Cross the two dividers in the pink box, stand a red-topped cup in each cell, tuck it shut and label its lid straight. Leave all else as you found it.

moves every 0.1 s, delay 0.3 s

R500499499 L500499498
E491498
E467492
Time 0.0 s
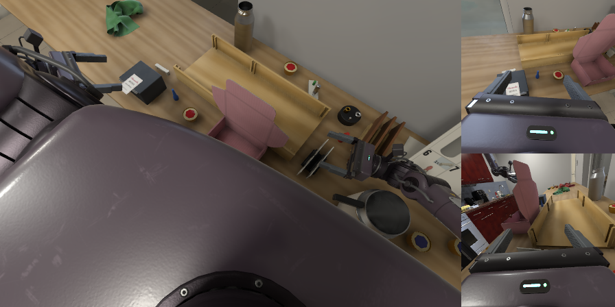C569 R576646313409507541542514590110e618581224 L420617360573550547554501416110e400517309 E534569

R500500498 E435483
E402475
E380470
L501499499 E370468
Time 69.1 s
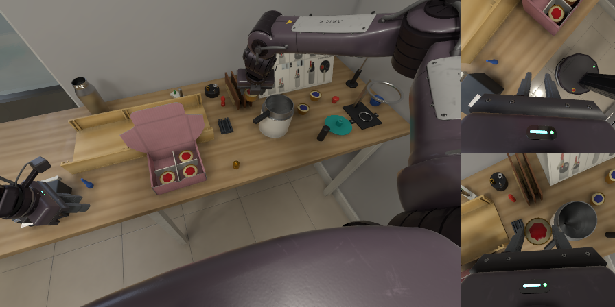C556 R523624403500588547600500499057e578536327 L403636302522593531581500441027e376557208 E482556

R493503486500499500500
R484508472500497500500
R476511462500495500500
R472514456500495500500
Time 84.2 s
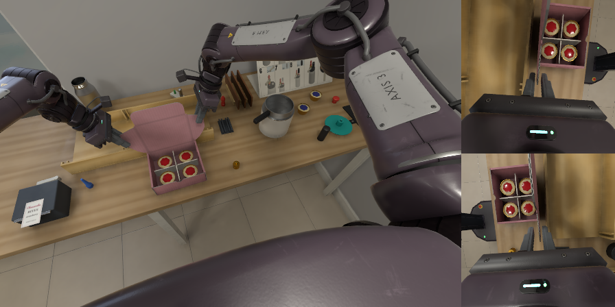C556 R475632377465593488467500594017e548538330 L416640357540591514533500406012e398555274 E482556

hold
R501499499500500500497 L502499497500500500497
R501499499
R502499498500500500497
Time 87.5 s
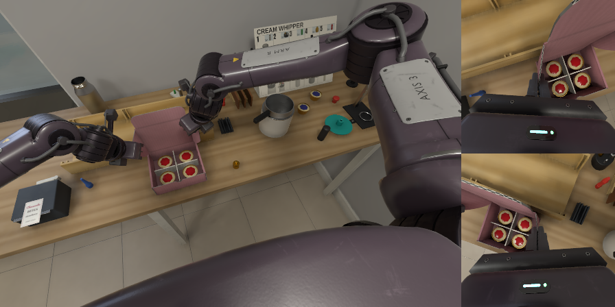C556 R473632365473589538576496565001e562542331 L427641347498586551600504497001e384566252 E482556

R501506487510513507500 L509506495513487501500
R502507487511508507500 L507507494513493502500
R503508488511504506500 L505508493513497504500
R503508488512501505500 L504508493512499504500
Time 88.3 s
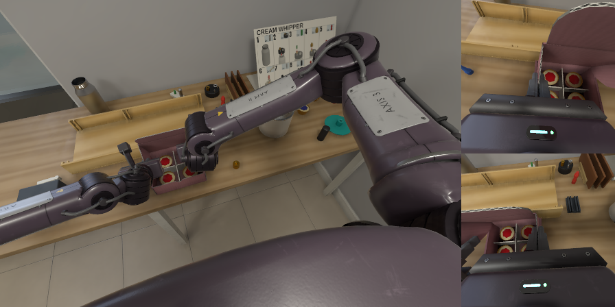C556 R473638357476568570595500532001e553552331 L433647343474564572594500534001e385571252 E482556

R503508493509500503500 L502507497510500504500e524504529
R503507493508500503500 L502506497508500504500e522511521
R503506494507499502500 L502505498507501503500e515520508
R502505495506498501500 L501504497506501503500e508528497
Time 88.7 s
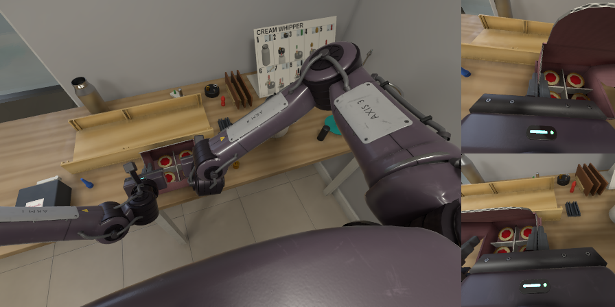C556 R475643353472551582594500533001e549556331 L434651341471546584594500533001e392564266 E482556

R502504495505499501500 L500504496505500503500e506525495
R502503496503500501500 L501502497504500502500e507517498
R501502498501500501500
hold
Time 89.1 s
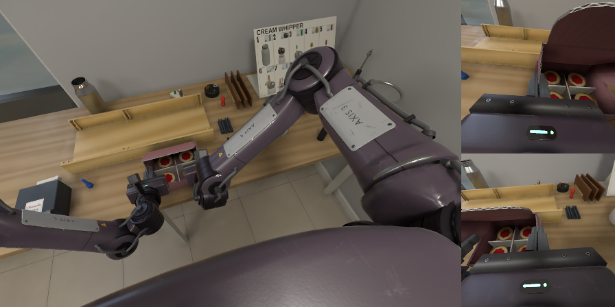C556 R475646351469540586594498534001e543557330 L434654340470536589595501531001e400572272 E482556

R501500499
hold
hold
hold
L501499500
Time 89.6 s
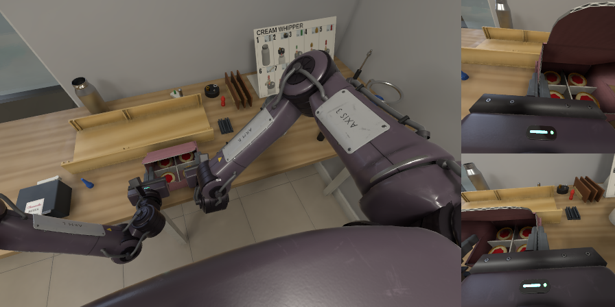C556 R476647350469538587594499534001e541559329 L434654340470533589595501531001e401576272 E482556

hold
L501499500
hold
hold
R501500498500500501513
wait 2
R501499499500499500500
R501497498
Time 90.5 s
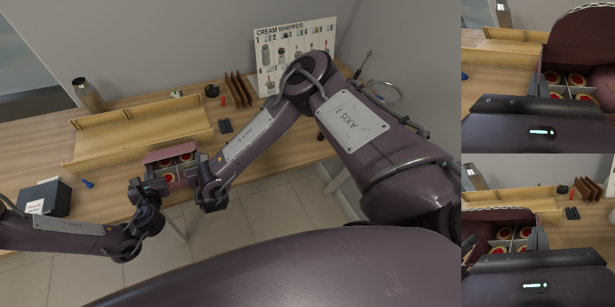C556 R476647351469538587594499534001e541559329 L434654340470533590595501531001e401576272 E482556

R504494489500500500500
R510491480
R522490482
R531489488499501501503
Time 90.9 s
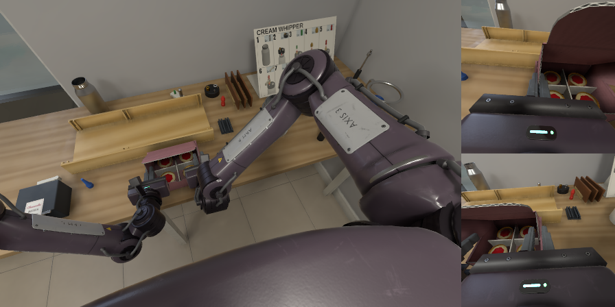C556 R476647350468538587594499535014e541558329 L434654340470533589595501531001e401576271 E482556

R531482486494507505500
R525473480490512510506
R513471483487516513500
R499474488486518515503e550548474
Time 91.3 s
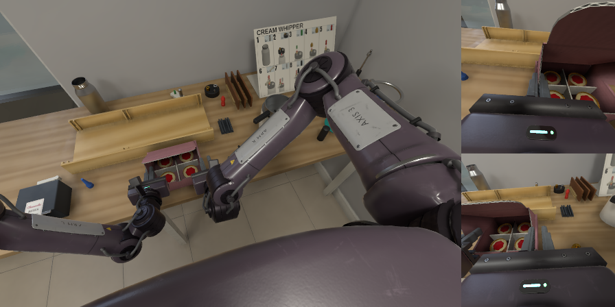C556 R484643343469538587594500534014e550559330 L434654340470533589595501531001e401576271 E482556

R491478493486519515500e529550470 L501499499
R485481495485519516500
R483484497484519516500
R482484498485519516505
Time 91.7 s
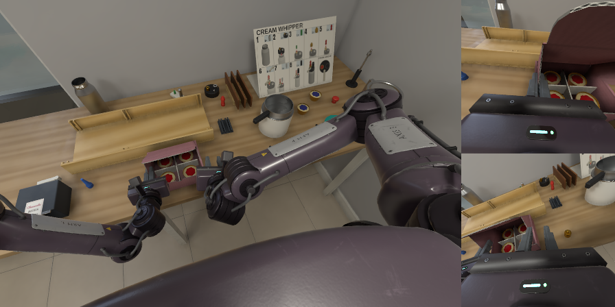C556 R489631336481551584597521510023e577576323 L433654340470534589595502531001e400576271 E482556

R482485499485519516500
R481487499484519516500
R479488499484520516500
R477488500485520516504
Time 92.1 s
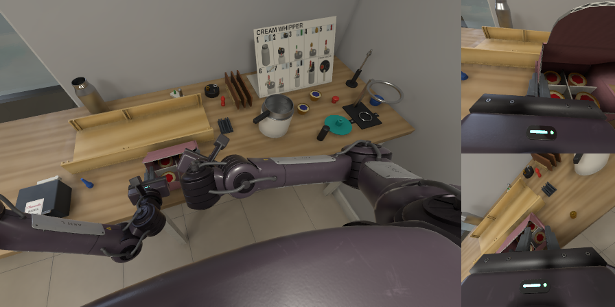C556 R483623335490566574587541474028e576599308 L434654340470534589595502531001e401576272 E482556

R474490503485519515500
R471492506485518515500
R470497510487515513500
R472503513490512510500
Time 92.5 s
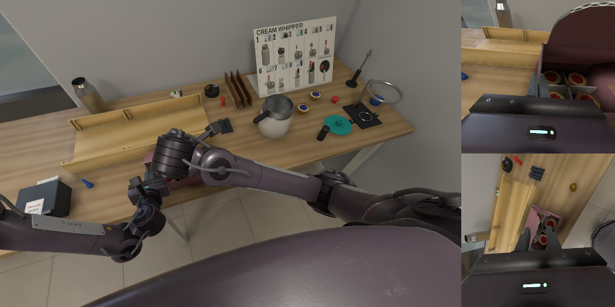C556 R475619335493580560566549443032e560611298 L434654340470534589595502531001e401576272 E482556

R478504511494509507500
R485502508496506505500
R493501504
R499500501
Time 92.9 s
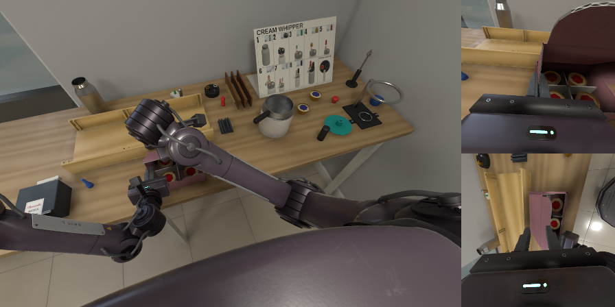C556 R460617340488590542536543418032e542612293 L434654340470534589595502531001e401576272 E482556

hold
hold
R501507501
R501515501501500501500
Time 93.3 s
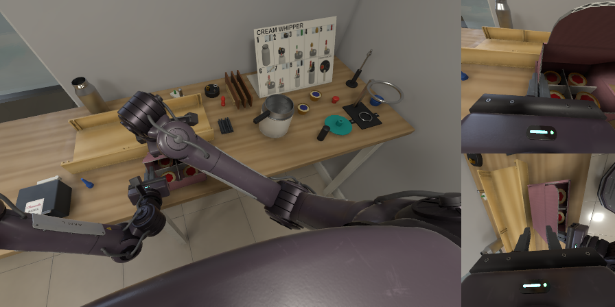C556 R456618342486591539530542414032e538612293 L434654340470533589595502531001e401576272 E482556

R503517496
R505515490
R504516490
R503517492
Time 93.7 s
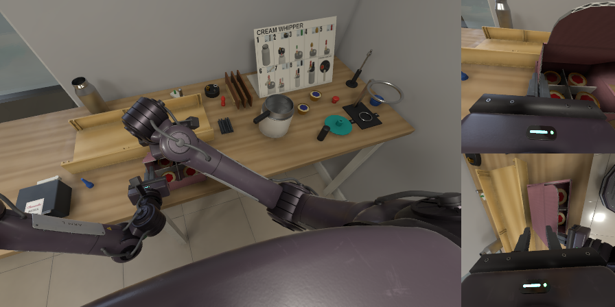C556 R456621343486591540530542415032e539612292 L434654340470533589595502531001e401576272 E482556

R502519496
R501520501
R499518507
R497516510500500500497
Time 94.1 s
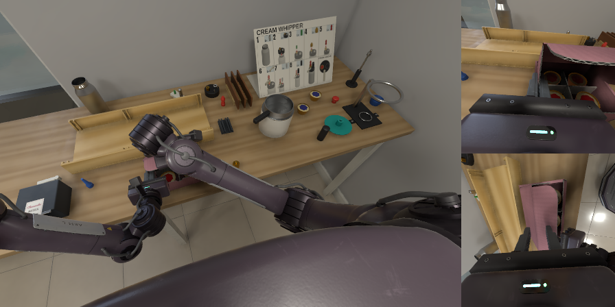C555 R457630339486590540530543415032e543615290 L434654340470533589595502531001e401576272 E482556

R497512511 L502499498501500500500
R497510511
R497508511
R498505510500500500495 L502498498
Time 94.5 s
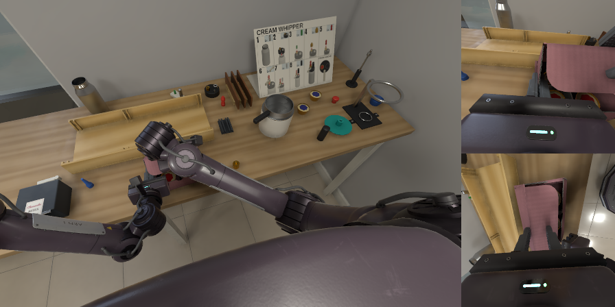C556 R456637341486591540530542414032e544616288 L434654340469533589595502532001e401576272 E482556

R499502506500500500495
R500500502501500501495
R501499500501500501496
hold
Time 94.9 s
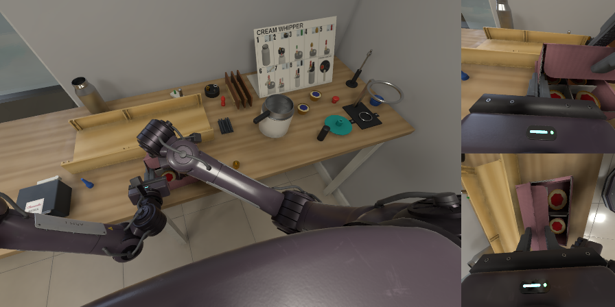C556 R455640346486591539530542414027e542615288 L434654340469533589595502532001e402576272 E482556

hold
hold
L502499499501500500511
hold
hold
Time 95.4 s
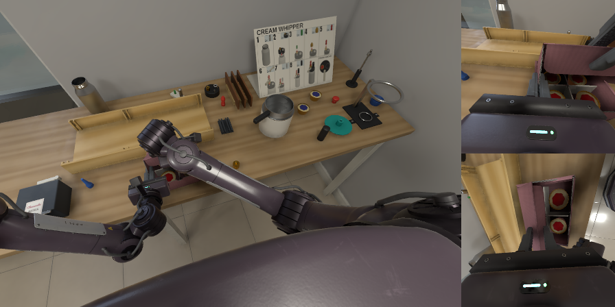C556 R454640347485590540530543415021e542615288 L434654340469533589595502532001e402576272 E482556

hold
hold
hold
L503500493e499504497
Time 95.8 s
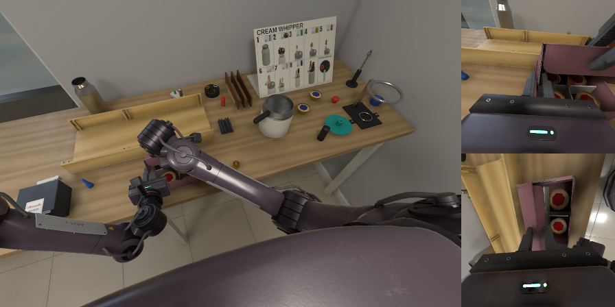C556 R454640347485590540530543415021e542615288 L434654340469533589595502532012e402576272 E482556

L507501483e501512494
L502501477500500500500e497515488
L490501476e487512479
L477500477501499497500e474507466
R501500499 L465498477503498492500e465499454
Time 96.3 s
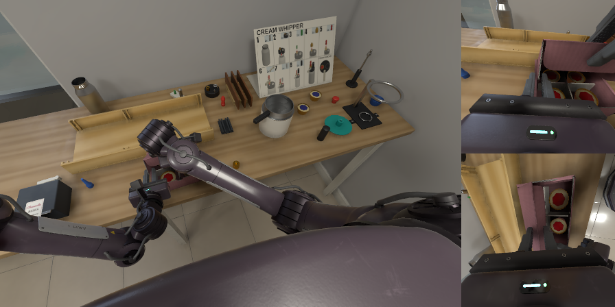C556 R454640347485590540530543415021e542615288 L435655337469533589595502532012e403579271 E482556

R502503498504500501500 L458496475505496486503e463493446
R502509495510499503500 L457495472507495479500e465488439
R503513494515498505500 L458494472509494475504e471484437
R504515493516499506500 L458493473509493475500e479482439
